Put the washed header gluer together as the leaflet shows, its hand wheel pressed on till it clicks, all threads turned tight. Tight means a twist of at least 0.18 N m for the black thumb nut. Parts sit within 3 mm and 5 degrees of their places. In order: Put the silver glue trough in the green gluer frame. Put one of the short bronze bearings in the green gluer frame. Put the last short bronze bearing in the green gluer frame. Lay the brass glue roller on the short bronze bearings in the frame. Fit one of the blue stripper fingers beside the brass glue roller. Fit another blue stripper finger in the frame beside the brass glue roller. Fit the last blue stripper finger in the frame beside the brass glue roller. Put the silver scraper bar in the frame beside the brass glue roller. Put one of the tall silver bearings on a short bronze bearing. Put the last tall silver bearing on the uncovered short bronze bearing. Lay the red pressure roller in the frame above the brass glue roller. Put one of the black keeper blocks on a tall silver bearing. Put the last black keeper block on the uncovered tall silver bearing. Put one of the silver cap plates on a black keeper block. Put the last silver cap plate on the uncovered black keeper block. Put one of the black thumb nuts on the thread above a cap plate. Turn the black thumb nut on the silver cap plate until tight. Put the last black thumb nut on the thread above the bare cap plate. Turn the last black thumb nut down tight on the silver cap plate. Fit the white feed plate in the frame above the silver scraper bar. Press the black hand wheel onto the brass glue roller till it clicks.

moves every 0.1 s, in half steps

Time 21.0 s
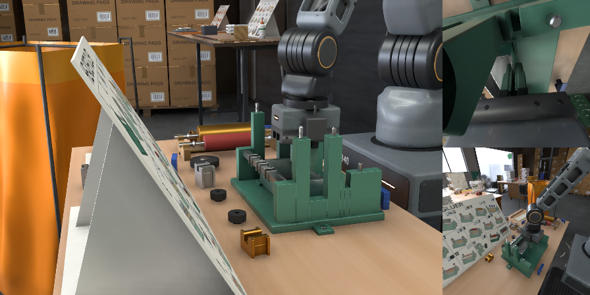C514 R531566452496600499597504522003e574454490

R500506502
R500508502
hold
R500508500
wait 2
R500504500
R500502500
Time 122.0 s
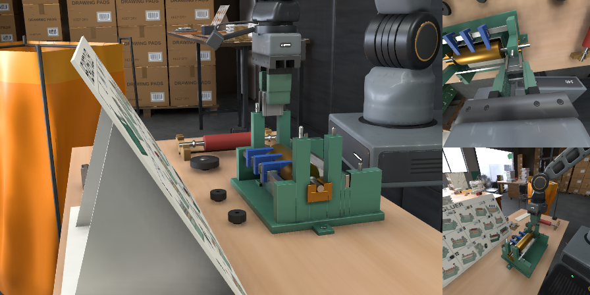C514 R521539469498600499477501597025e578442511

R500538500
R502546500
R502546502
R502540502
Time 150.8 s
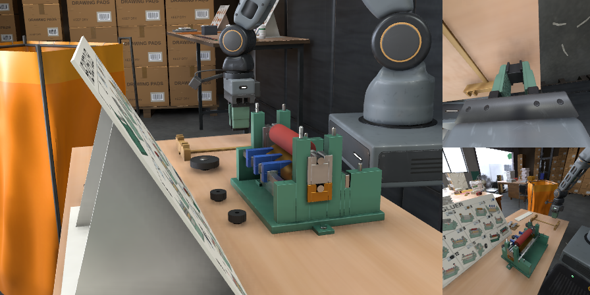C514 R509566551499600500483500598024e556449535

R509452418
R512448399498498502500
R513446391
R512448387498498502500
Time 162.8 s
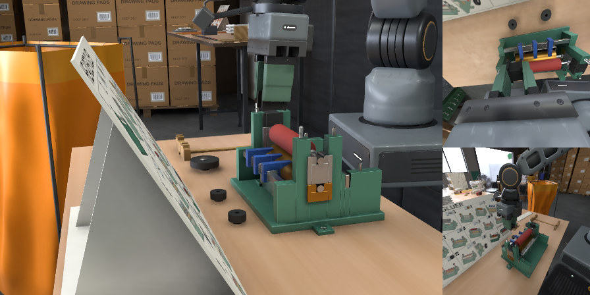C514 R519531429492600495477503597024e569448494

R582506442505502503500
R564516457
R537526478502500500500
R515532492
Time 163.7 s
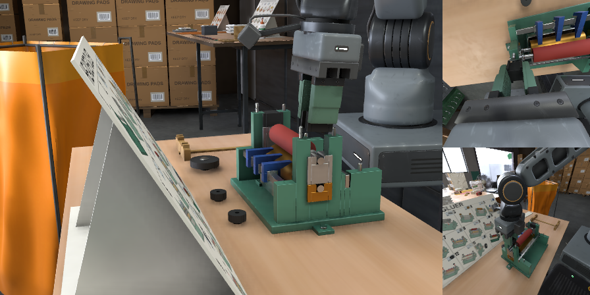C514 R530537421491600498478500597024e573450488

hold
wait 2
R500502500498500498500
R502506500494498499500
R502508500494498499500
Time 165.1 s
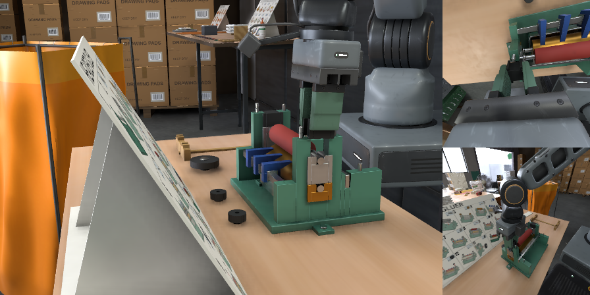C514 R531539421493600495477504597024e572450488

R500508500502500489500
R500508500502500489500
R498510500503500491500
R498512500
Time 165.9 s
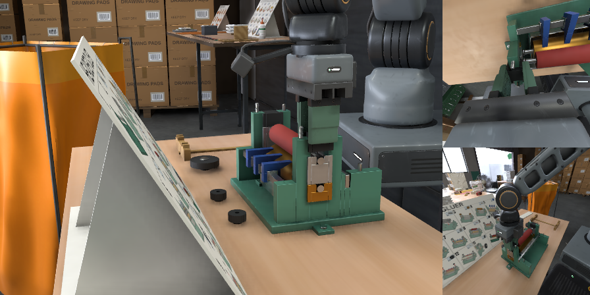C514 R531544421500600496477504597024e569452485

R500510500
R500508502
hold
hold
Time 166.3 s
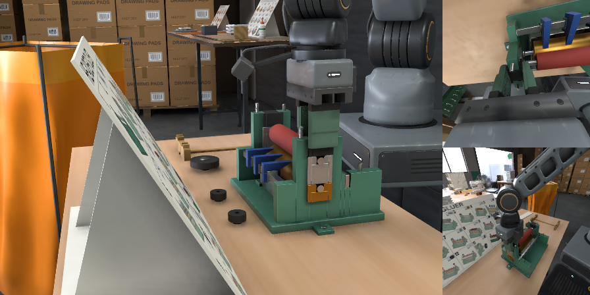C514 R531545421500600496477504597024e569452485

R500500500500500498510
R500500500500500498509
R500500500500500500500
hold
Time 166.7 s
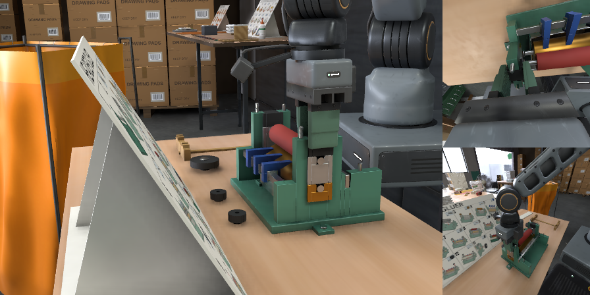C514 R531545421501600496477504597030e569452485

hold
hold
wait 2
R500480500500500500540
R498460502500500500540
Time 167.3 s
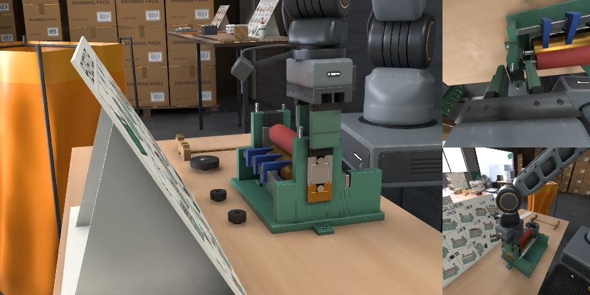C514 R531544421501600496477504597033e569452485

R490452514500500502540
R477460530500498502540
R456476554500498502540
R437492575499498504500
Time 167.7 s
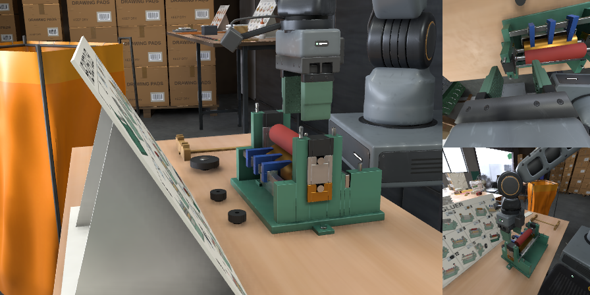C514 R526536427499600496476503597060e570449491

R425506587499496506500
R421514590499496508500
R419522588500496510500
R417530586500496510500
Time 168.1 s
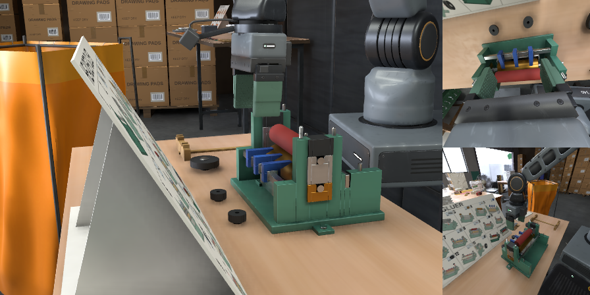C514 R509538446494600495473503596082e566447498

R416538583501496508500
R416544579501496508500
R412550571500496510500
R411554563500496510500
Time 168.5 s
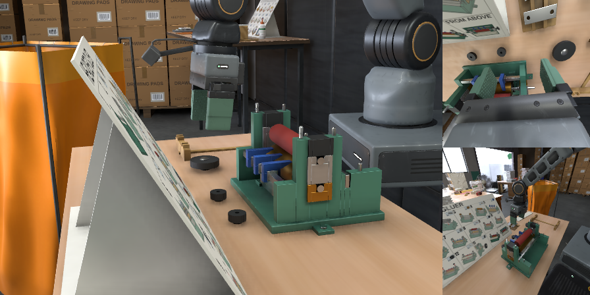C514 R491547462488599494470502595082e557451501

R415560548499498508500
R424560533499498506500
R442552518
R460540504501498504500
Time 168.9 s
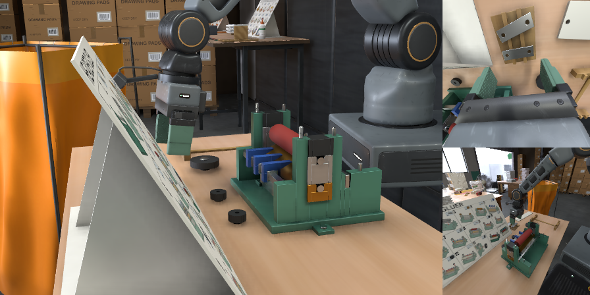C514 R475559470485599494469501595082e544459500

R482522499
R494508499
hold
hold
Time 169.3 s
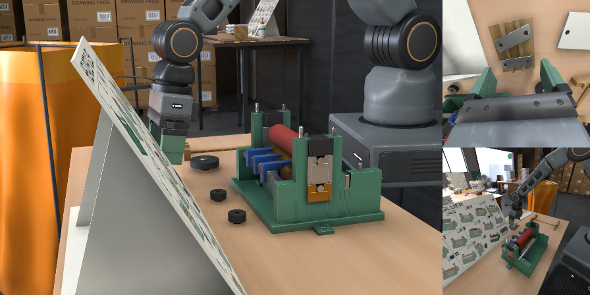C514 R473562470484598494468501595082e542461500

hold
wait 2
R498510500
R496522499
R496532499
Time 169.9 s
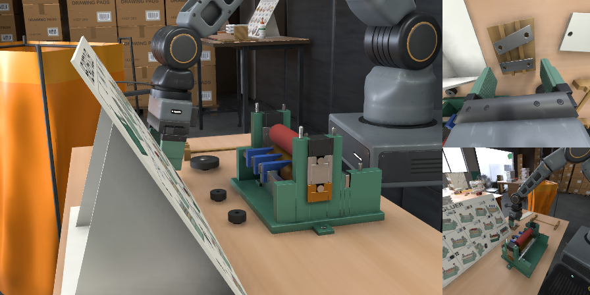C514 R472565469484598494468501595082e541462499

R498534500500500502500
R500528500
R500518500
R500508500
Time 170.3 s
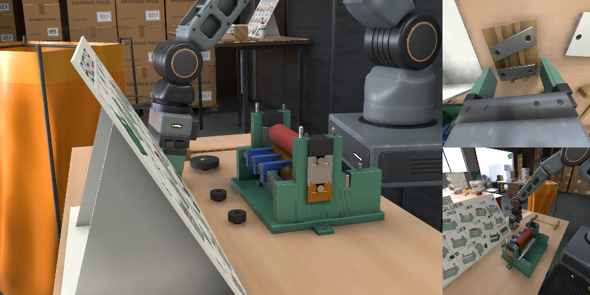C514 R472570469483598494468500595082e539465498

hold
hold
R500500500500500500472
hold
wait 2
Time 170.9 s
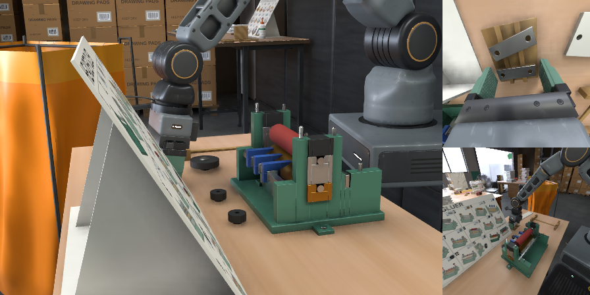C514 R472570469483598494468500595075e538465498

hold
hold
hold
hold
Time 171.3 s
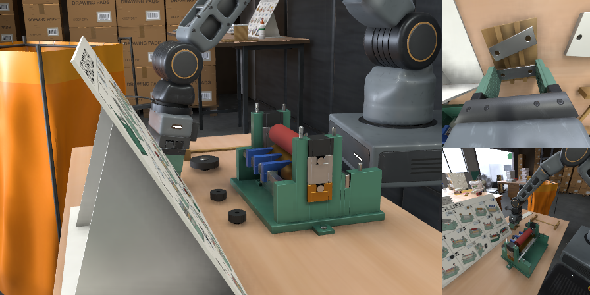C514 R472570469483598494468500595066e538465498

R504484501
R511468506500500498500
R534466521501500496500
R557474537503500493500
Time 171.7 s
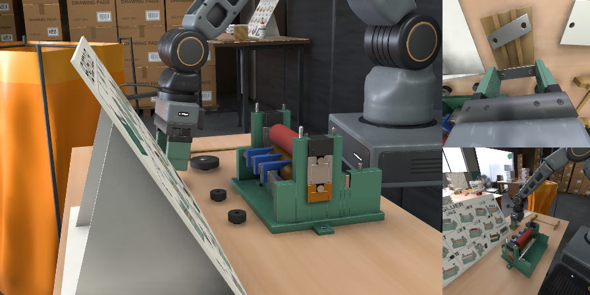C514 R477565472485599495468500595066e542461500

R584484553502500489500
R602494565504500485500
R611504569506500485500
R608510568506500485500
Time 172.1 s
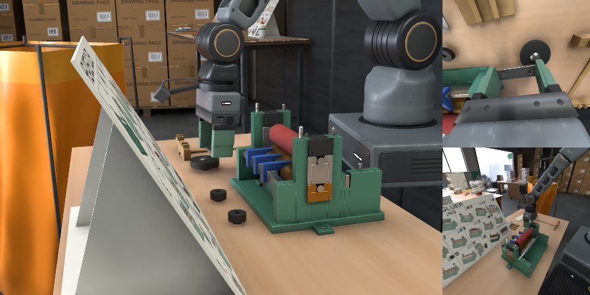C514 R498564486493600498468500595066e552452506

R592516556504500487500
R572524545502500489500
R543530527
R518532511501500496500
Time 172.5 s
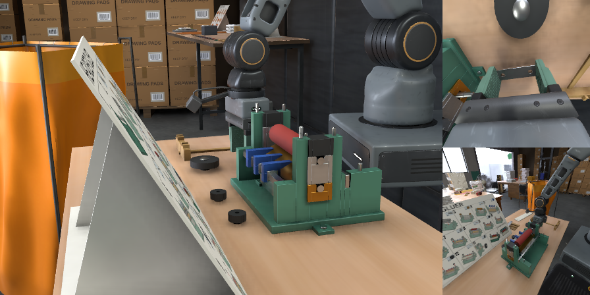C514 R511570494499600499468501595066e556449509

R507520503
hold
R500500500
hold
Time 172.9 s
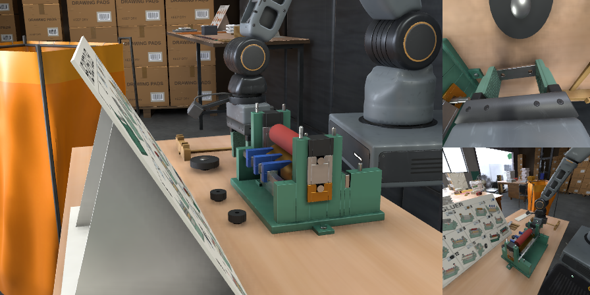C514 R511572494500600499468501595066e554450509

hold
hold
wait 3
R500504502
R500508500
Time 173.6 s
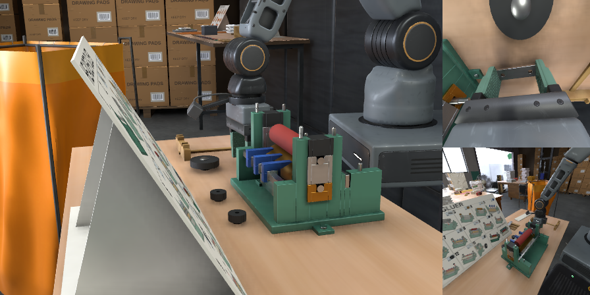C514 R511572494500600499468501595066e554451509

R500510500
R500508500
R500506500
R500506500
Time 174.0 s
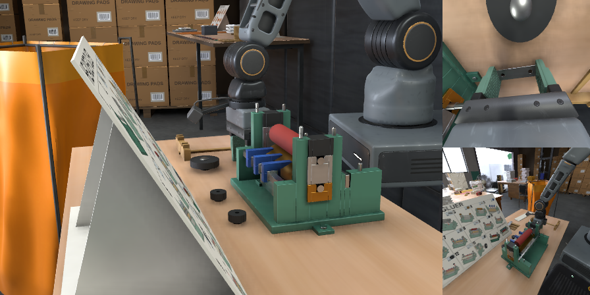C514 R511574494500600499468501595066e552451508

R500506500
R500500500
hold
hold
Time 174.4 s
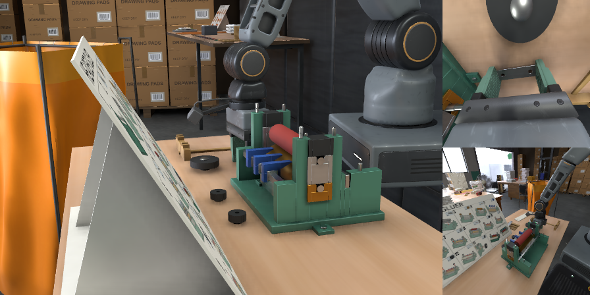C514 R511574494500600499468501595066e552452508

hold
hold
hold
R500500502500500500514
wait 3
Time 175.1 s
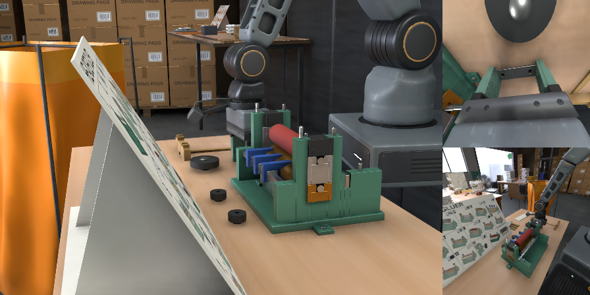C514 R511574494500600499468501595068e552452508

hold
hold
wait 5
R502500498
hold
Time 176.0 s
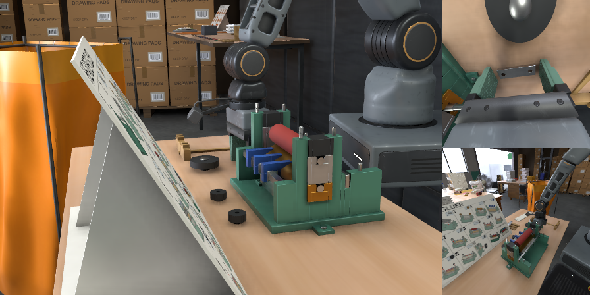C514 R511574494500600499468501595080e552452508

R500500500
hold
R500500500500500500460
R500488500500498500460
R500476500500492500460
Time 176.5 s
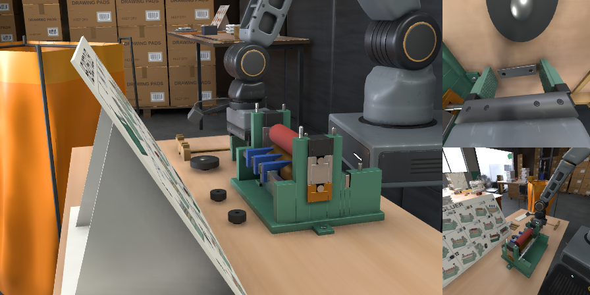C514 R511573494500600499468501595080e553451508

R500474500498472500500
R500482500498446500500
R500488500500432500500
R500490500500430502500
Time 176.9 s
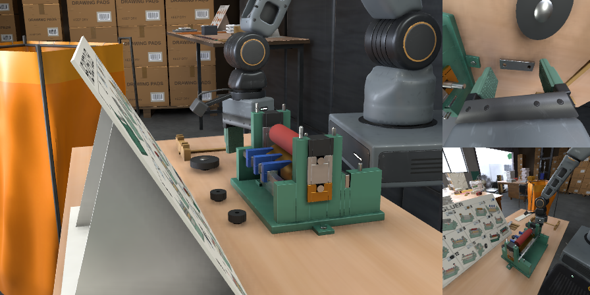C514 R511569494500600499438501579074e556449510

R500490500500430502460
R500490502500430500500
R500490500500430500500
R500490500500428500500
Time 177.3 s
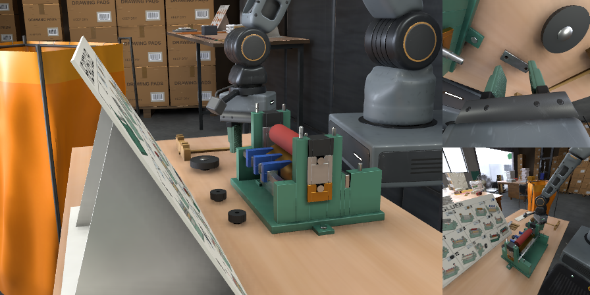C514 R511567494500600499407500538039e558448510

R502494500500428500500
R502498502498430500500
R504504501498432500500
R502508502500436500500
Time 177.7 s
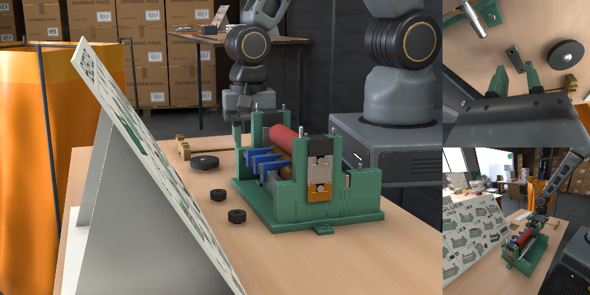C514 R512566495500600499401500487034e559448510

R502508500500456500500
R500504500
hold
hold
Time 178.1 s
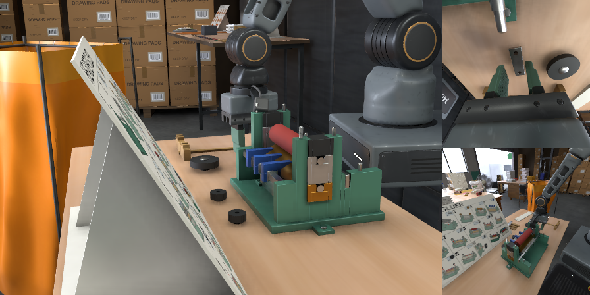C514 R512567495500600499405500468034e558448510

R500500500500500500500
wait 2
R498510500
R496520501502502502500
R496526501
R496526501
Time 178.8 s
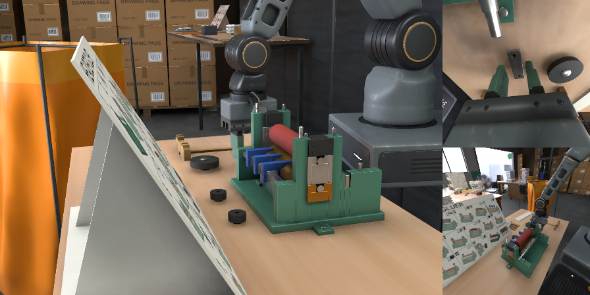C514 R511571495500600500405500468034e555450509

R498522500
R498516500
hold
R500502500
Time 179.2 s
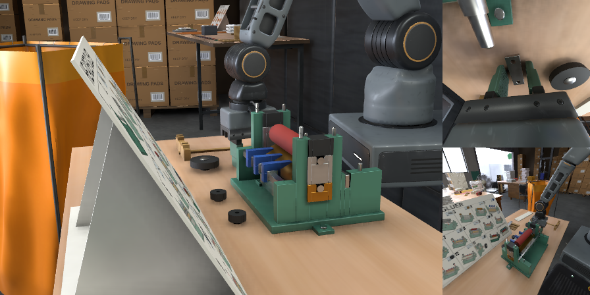C514 R511574495500600500405500468034e552452508

R500500500500500500476
hold
hold
hold
hold
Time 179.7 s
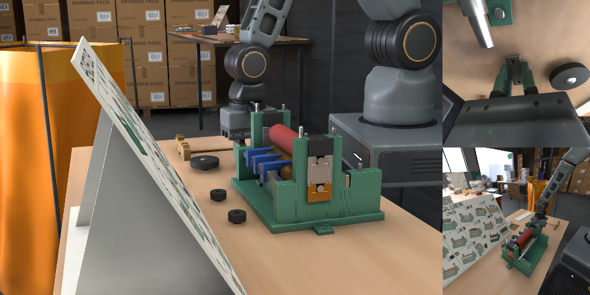C514 R511574495500600500405500468022e552452508

hold
hold
hold
R500480500500504500500
R500458498500514500500
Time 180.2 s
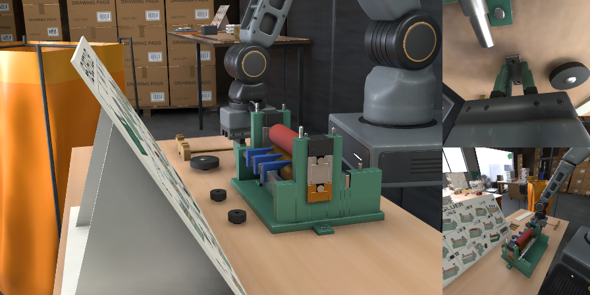C514 R511573495500600500405500469021e553451508

R503436493500536500500
R504424489500556500500
R505424483500568498500
R506430477500574498500
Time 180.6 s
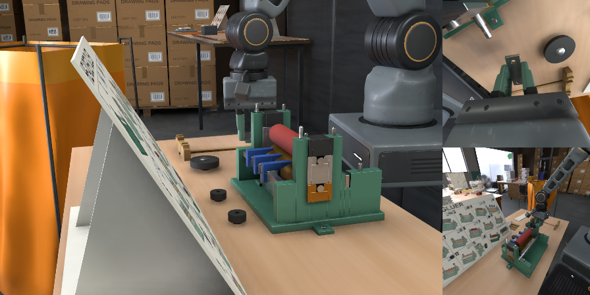C514 R512558492499600500400499505021e565445512

R508436472500576498500
R511440468500576500500
R512446464500574500500
R512448460500574498500
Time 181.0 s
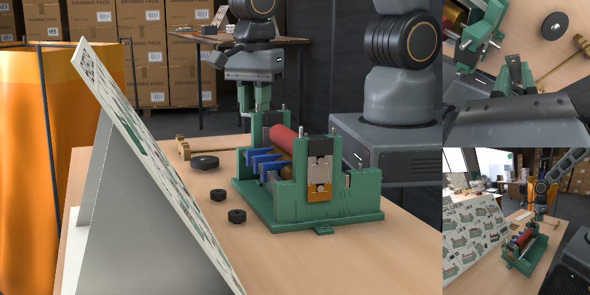C514 R514545486499600500418500557021e574442513

R515450455500576498500
R516454449500574500500
R519462442500568500500
R519472442500558500500
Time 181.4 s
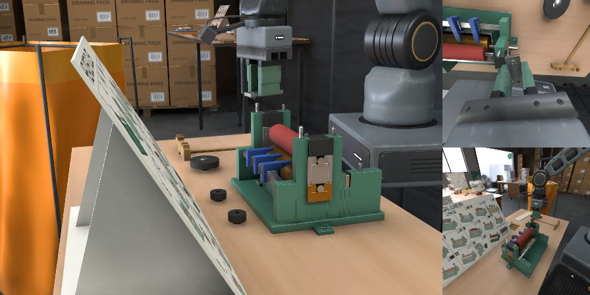C514 R518535475500600500458500591021e579441513

R514494459500540500500
R506512477498522500500
R503516491498510498500
hold
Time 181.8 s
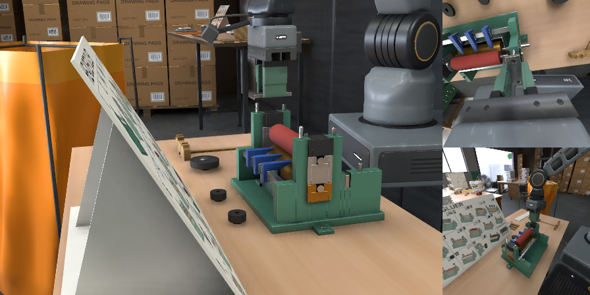C514 R520536469500600499477501597021e578442511

R500500500500500500500
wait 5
R500500502
R500504502
R500506502500500502500
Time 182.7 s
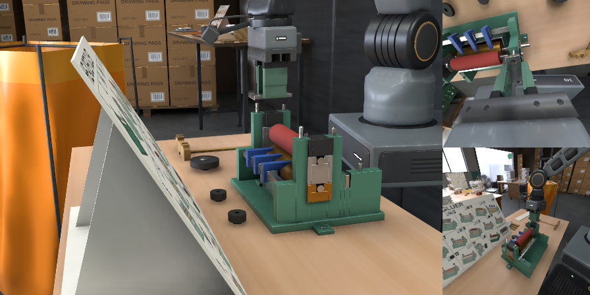C514 R520536469500600499477501597021e578442511

R498506500
R500504500
R500506500
R500506500
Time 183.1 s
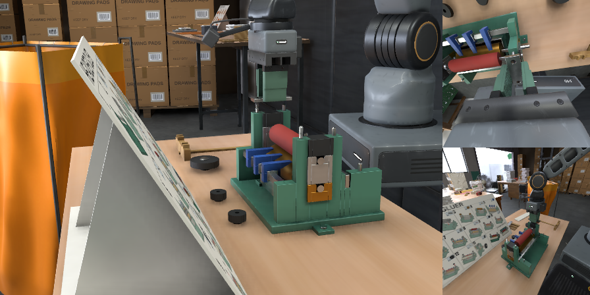C514 R520538469499600499477501597021e577442511

R500506500
R500506500
R500508500
R500510500
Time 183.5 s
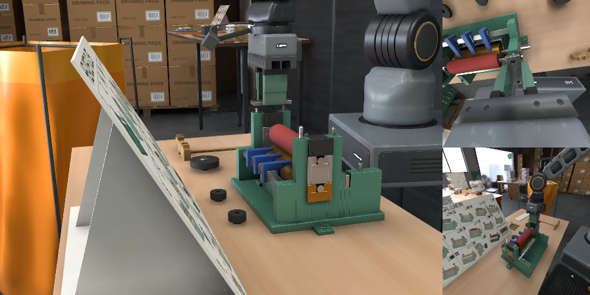C514 R520539469499600499477501597021e577442510

R500512500
R500512500
R500510500
R500508500
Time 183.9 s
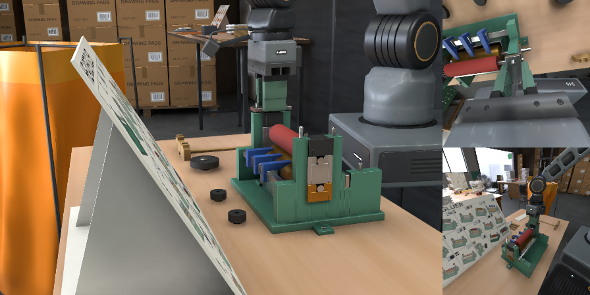C514 R520542469499600499477501597021e575442509

hold
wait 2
R500502502500500500510
R500502502500500500509
hold
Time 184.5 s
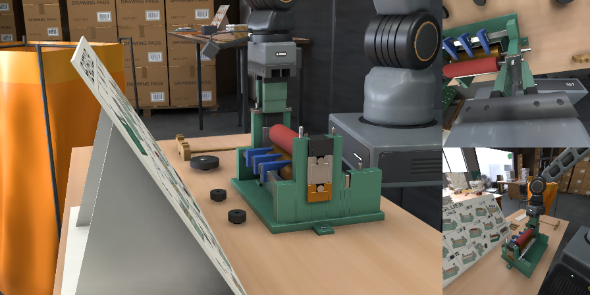C514 R520542469499600499477501597021e575442509

hold
hold
hold
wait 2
R500482498500498500504
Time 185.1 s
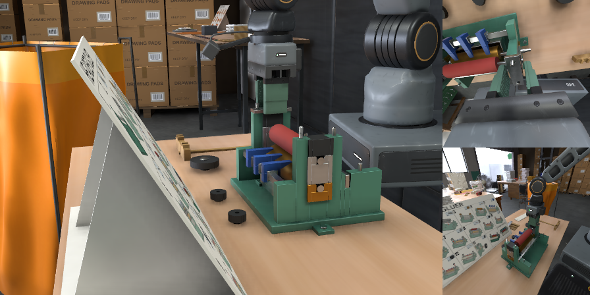C514 R520543469499600499477501597030e575442509

R494466499500494500500
R472466501500480500500
R446478503500464500500
R421494503500446500500
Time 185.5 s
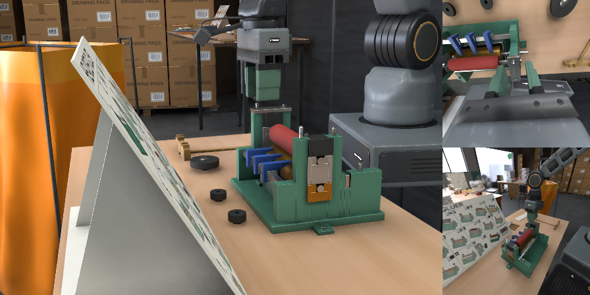C514 R514537469499600499464500593034e574442510

R411504502500432500500
R409514501500426500500
R415520500500424500500
R421526501500424502500
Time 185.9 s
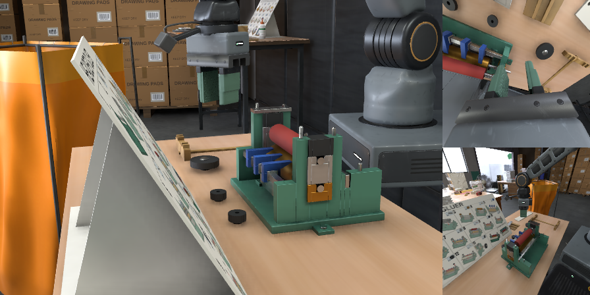C514 R496539469500600499422501563034e561448505

R425530500500424502500
R427534498500424502500
R429538497500424500500
R431546497500422500500
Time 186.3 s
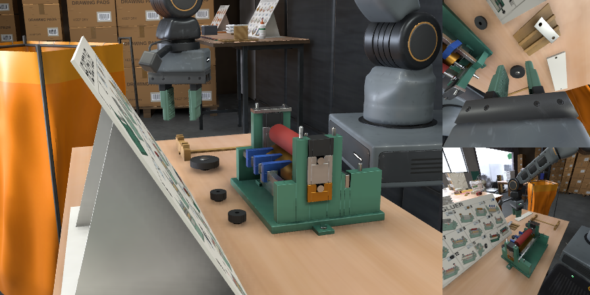C514 R480546469500600500401500512034e547457501

R430552495498424502500
R432562493498426502500
R438566492500434502500
R454558493500450502500
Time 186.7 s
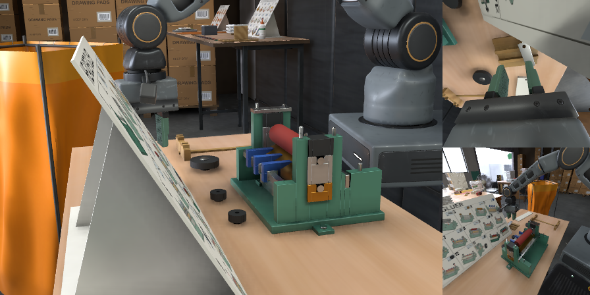C514 R466558467500600500408500460034e535469497

R469544495500468502500
R485524496498484502500
hold
hold
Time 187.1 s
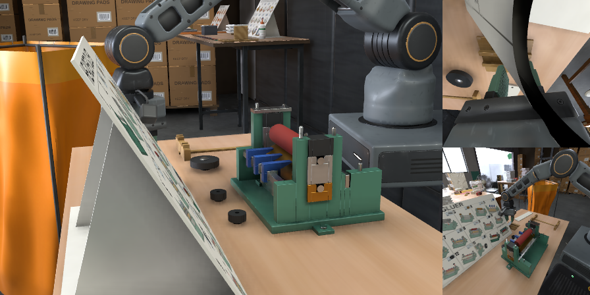C514 R462564467499600500416499446034e531475496

hold
hold
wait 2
R498516498502500500500
R496530499
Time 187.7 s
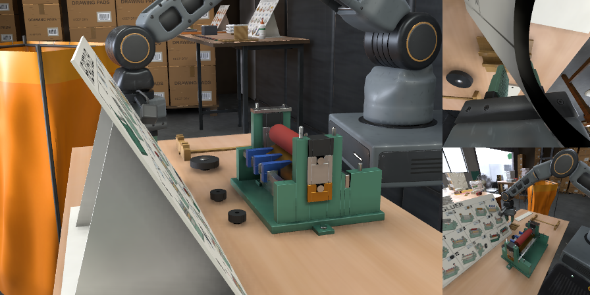C514 R462565466499600500416499446034e531475496

R498532498
R500522500
R500512500
hold
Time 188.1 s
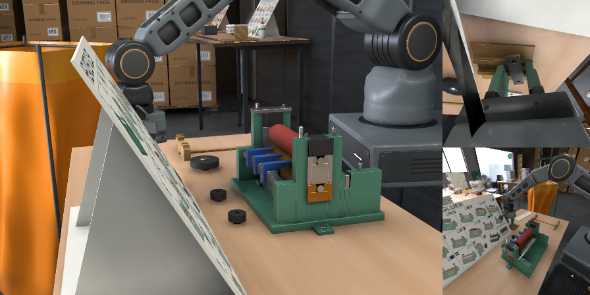C514 R461570466499600500416500446034e529478495

hold
R500498502500500500476
hold
hold
